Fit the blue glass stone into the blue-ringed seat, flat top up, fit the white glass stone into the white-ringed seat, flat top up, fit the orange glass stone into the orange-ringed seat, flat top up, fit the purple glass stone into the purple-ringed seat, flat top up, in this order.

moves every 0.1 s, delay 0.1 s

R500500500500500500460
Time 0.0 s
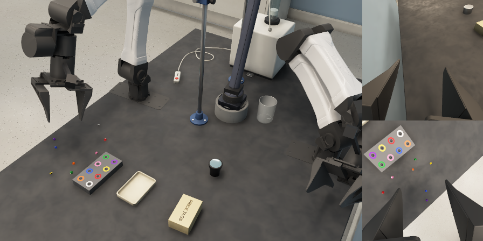C541 R430648420489592463413473459075 L579655369441543431436528572075

R499504502502496502460
R497509505505491505460
R492514507508486509473
R483517508509482514500
R476517508510480517500
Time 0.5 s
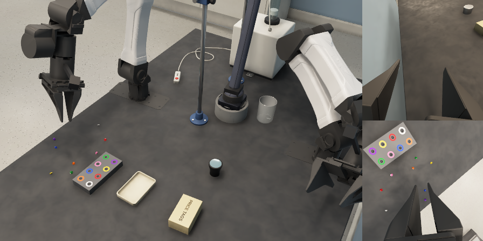C541 R429650421488593465417472452018 L579655369441542431436528572075

R471514507510477519500
R471514507511475519500
R472516508512474517500
R473516508513474516500
R473518509513474515500
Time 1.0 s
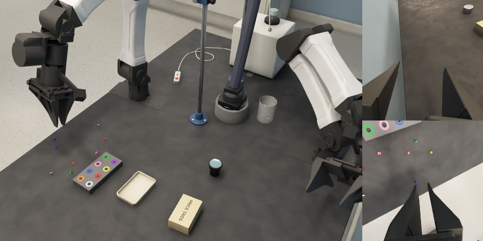C541 R422657425480595475439468428018 L579655369441542431436528572075

R475519508514474514500
R476518508514474512500
R477518507514473512500
R477517506513473511500
R478516506513473510500
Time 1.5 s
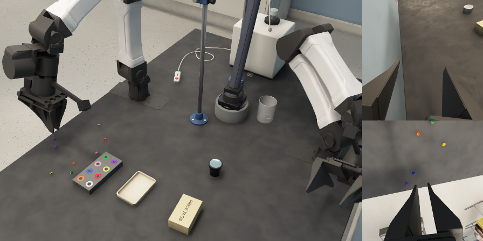C541 R417664428477596483462475411018 L579655369441542431436528572075

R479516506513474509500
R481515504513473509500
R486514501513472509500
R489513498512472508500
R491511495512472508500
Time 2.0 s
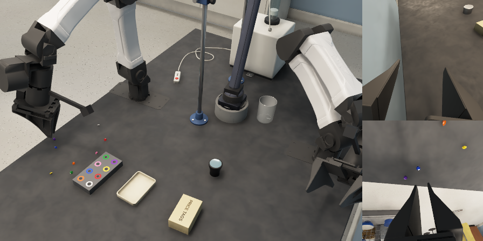C541 R413671430474596491491488401018 L579655369441542431436528572075

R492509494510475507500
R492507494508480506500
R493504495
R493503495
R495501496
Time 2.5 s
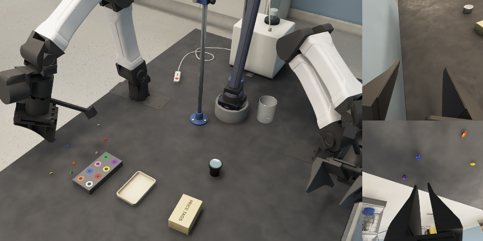C541 R413674430472596494516499401018 L579655369441542431436528572075

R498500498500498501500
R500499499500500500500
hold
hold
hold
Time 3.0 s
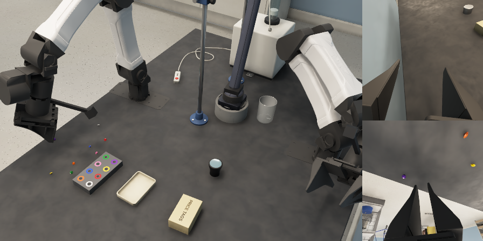C541 R413674429471596494517499401018 L579655369441542431436528572075

hold
R505499498497506498500
R511499498494512496500
R519499500493519493500
R526500504494524490500
R529499505494528488500
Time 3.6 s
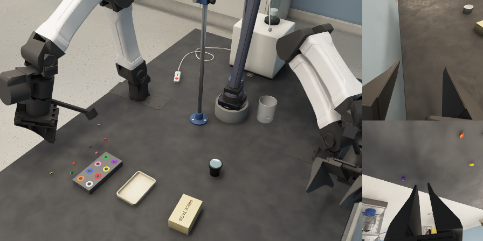C541 R414675429473596494510497401018 L579655369441542431436528572075

R531499505494530487500
R535500504494531487500
R539500502495531486500
R539500501496531486500
R537500500497531486500
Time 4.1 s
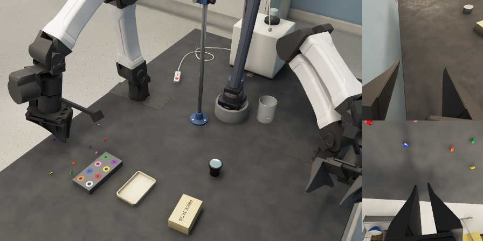C541 R425676431484599495476491403018 L579655369441542431436528572075

R534500501498531487500
R532501503499532487500
R529502504500531487500
R525502503501531488500
R521502503501530488500
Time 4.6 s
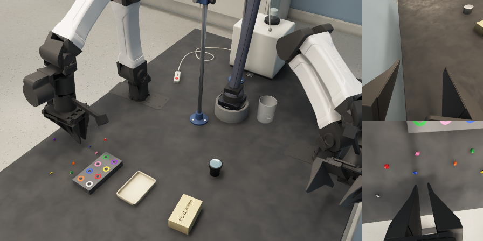C541 R434677432495600497448495415018 L579655369441542431436528572075

R517503502502528489500
R515505503503523490500
R512508503504517491500
R507508505504513493500
R502508506504510495500
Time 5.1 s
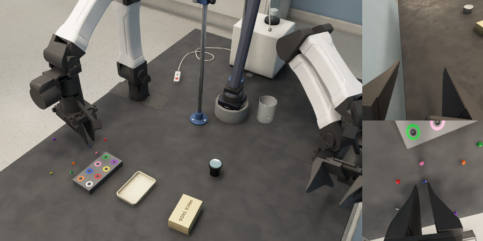C541 R438678432505600499426503433018 L579655369441542431436528572075

R498504503502506498500
R496500500500502500500
R496498499499500501500
hold
hold
R494505498500493503500
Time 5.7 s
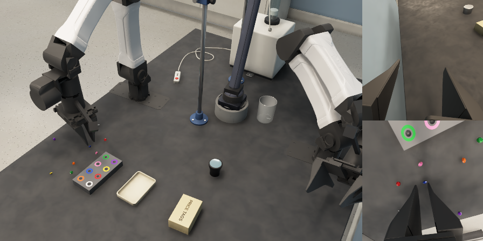C541 R438679432507600500422505437018 L579655369441542431436528572075

R491510498500487505500
R490512498501486505500
hold
R494504498500494503500
R497497498498498501500
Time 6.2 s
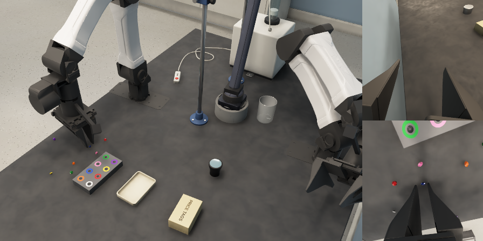C541 R437682433504600501429504430018 L579655369441542431436528572075

hold
hold
R499496493496500500497
R500497490495500499500
R501503494498500498500
R502507499502500497500
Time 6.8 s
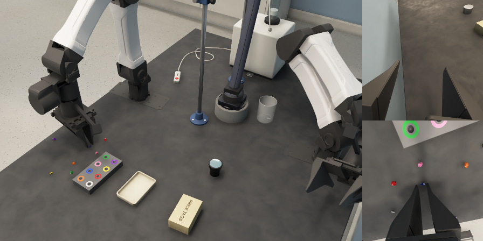C541 R437681432505600500429503430015 L579655369441542431436528572075

R501504501501500499500
R499499500500500500500
R499496499498500501500
hold
R499496498
hold
R499496498498500501497
R499496498498500501496
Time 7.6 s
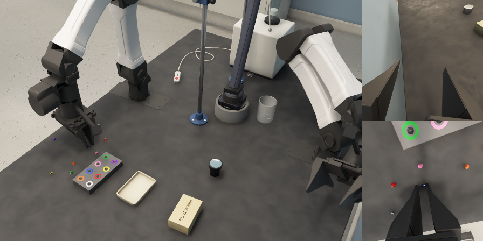C541 R437682432506600501429504430012 L579655369441542431436528572075

hold
R499496498498500501497
hold
hold
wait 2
R497487496496500503496
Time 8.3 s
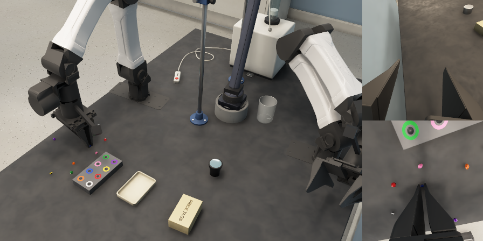C541 R437682432506600501429504430007 L579655369441542431436528572075

R494479493493499506497
R492475490490493508500
R491476488488486510500
R494481488490479511500
R497485487492474513500
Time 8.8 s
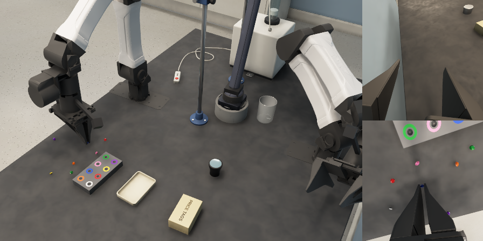C541 R436677430500600493435494425007 L579655369441542431436528572075

R497484483492472514500
R497482480492470516500
R495481477492470516500
R493482476492469516500
R494486477493469515500
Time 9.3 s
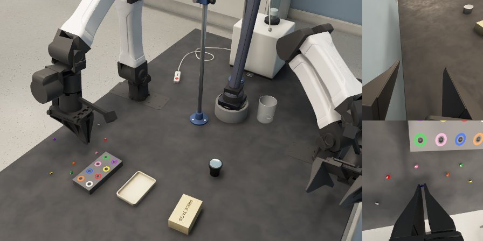C541 R438674427492599486459484410007 L579655369441542431436528572075

R495491478495468514500
R497494479496468514500
R497495478497468514500
R497495477498468514500
R497495477498469514500
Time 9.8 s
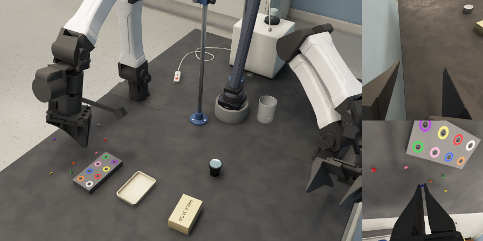C541 R439671420486596477499476403007 L579655369441542431436528572075

R497495477498470514500
R497495477498470514500
R497495478498471514500
R497496478498471514500
R497496478498471515500
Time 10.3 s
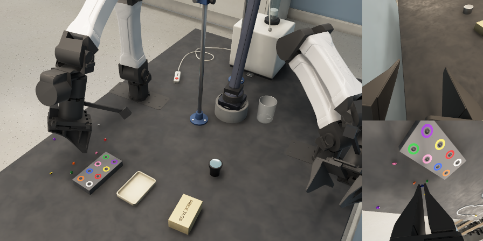C541 R440670414482594470533477409007 L579655369441542431436528572075

R498497477498471515500
R498497477499471515500
R498498477499471515500
R498498478499471515500
R497499479499471516500
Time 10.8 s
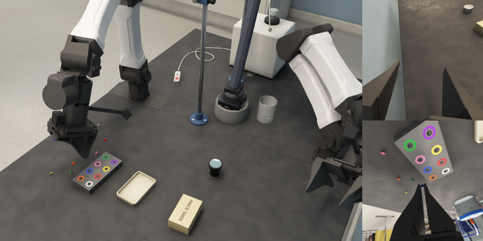C541 R441670408481591463563483425007 L579655369441542431436528572075

R498499480500472515500
R498500480500474515500
R498501481500478512500
R499502485500483510500
R500508493502489506500
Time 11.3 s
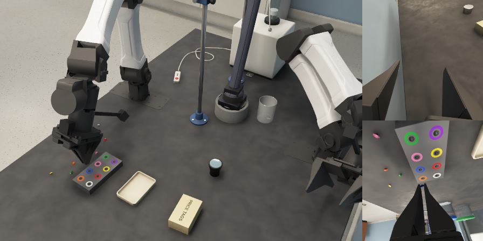C541 R443671405481589459582492444007 L579655369441542431436528572075

R501511500503493504500
R499507502502497502500
R498501502501500501500
R498499501
R498499501
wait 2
R499509502503500500500
R500517503506500499500
R499521508508501499500
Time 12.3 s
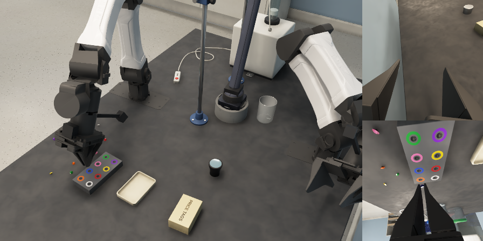C541 R443672404481589459586495449007 L579655369441542431436528572075

R499521510510501500500
R498511506506501500500
R499501501501500500500
R499498498
R499497497
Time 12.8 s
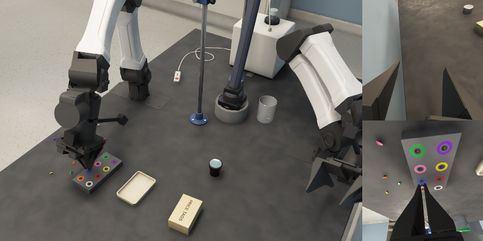C541 R443676406482592464586497448007 L579655369441542431436528572075

hold
hold
R497502494
R496507492
R497511495501500500500
R498513498503500499500
R498504498501500500500
R498495496498500501500
R498494496
R498493496
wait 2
R498494496498500501507
hold
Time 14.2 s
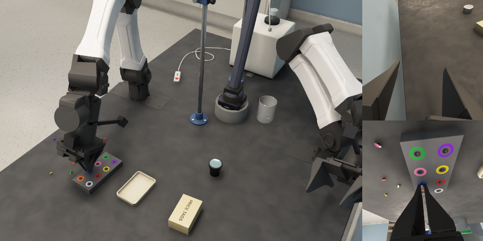C541 R443678405482592465586497448007 L579655369441542431436528572075

R498494496
hold
hold
hold
hold
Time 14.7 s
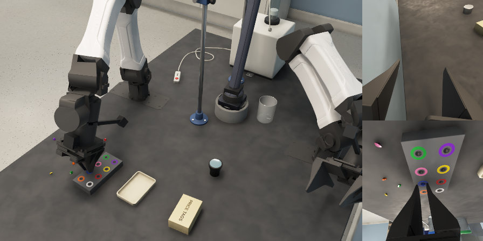C541 R443678405482592465586497448014 L579655369441542431436528572075

hold
R497485494495500501504
R497478494493499502500
R498477503495492502500
R499479516499485501500
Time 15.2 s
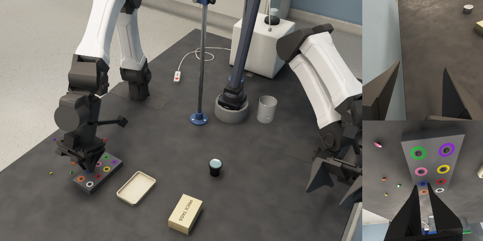C541 R443677405482592465585497448018 L579655369441542431436528572075

R500485530503477500500
R501493545507472500500
R502500557509469499500
R503501562509467499500
R502501564507466499500
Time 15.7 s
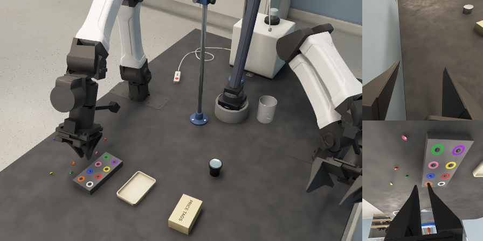C541 R441672412487591461594499466018 L579655369441543431436528572075

R503501564505466499500
R504504567503466498500
R506507568502467498500
R507510568501471497500
R508512563500475497500
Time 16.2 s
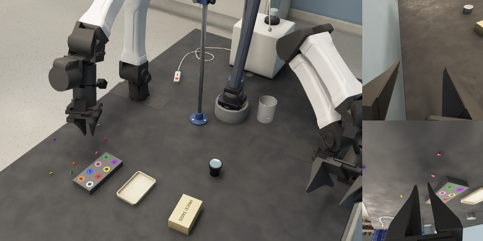C541 R439672437499593463600501500018 L579655369441542431436528572075

R508513550500481495500
R507513535501486494500
R504509516502491494500
R500504502501495496500
R500503498501498497500
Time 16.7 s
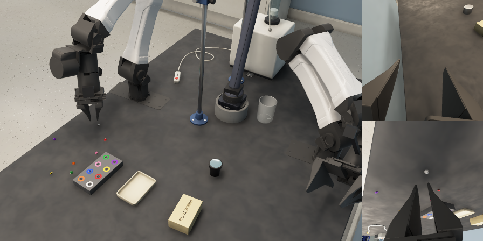C541 R439676453507593465599498514018 L579655369441542431436528572075

R500501498
R499498497499500500500
R499498497
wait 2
R501502497498500501500
R504506496497500501500
R507510496497500500500
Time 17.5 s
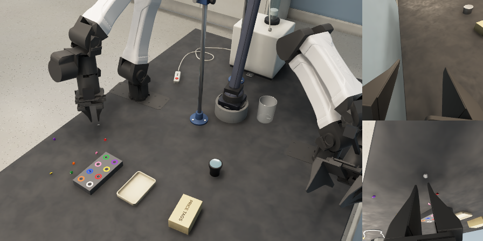C541 R439677453509594467599495515018 L579655369441542431436528572075

R510514498499501497500
R507513500500502497500
R503509500500502498500
R500504499500501499500
R499500498499500500500
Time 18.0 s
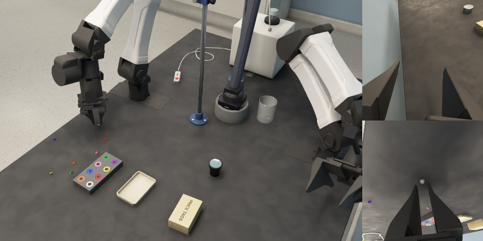C541 R441680453510594467599495515018 L579655369441543431436528572075

R499498498
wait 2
R498502496500500500497
R497505495
R499508498502500498500
R501508500503500497500
R500504499502500499500
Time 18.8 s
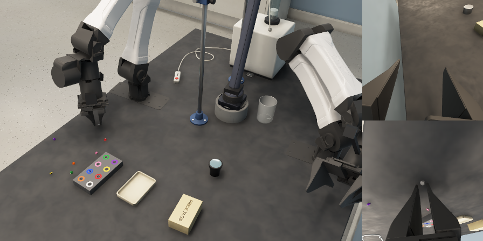C541 R441681453511594468599493514015 L579655369441543431436528572075

R499499498499500501500
R498498497
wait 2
R498498497499500501497
hold
R499498498499500501497
hold
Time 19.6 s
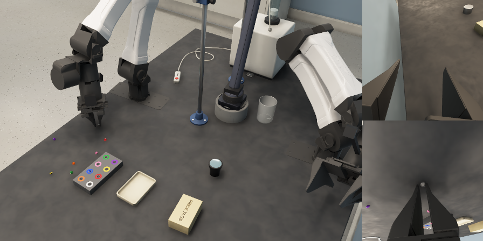C541 R441682453511594469599493515012 L579655369441543431436528572075

R499498498499500501497
hold
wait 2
R496491494495500504500
R494484490494500506500
R495478486499499505500
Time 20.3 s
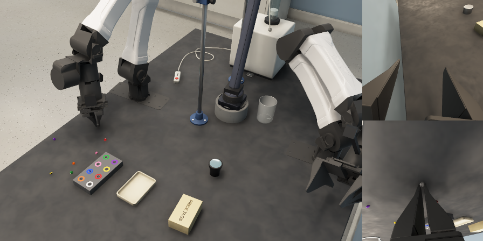C541 R441682453511594468599493515006 L579655369441542431436528572075

R499476481507498501500
R503476469516496497500
R507480459522494495500
R510485451525494496500
R511488448525495498500
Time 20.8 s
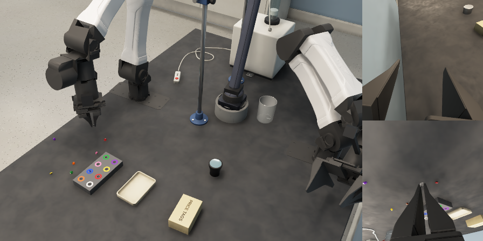C541 R441673440513596476597492522006 L579655369441542431436528572075

R510491448523497500500
R508493449521498502500
R507496451519500504500
R506498451517501506500
R507501451514502508500
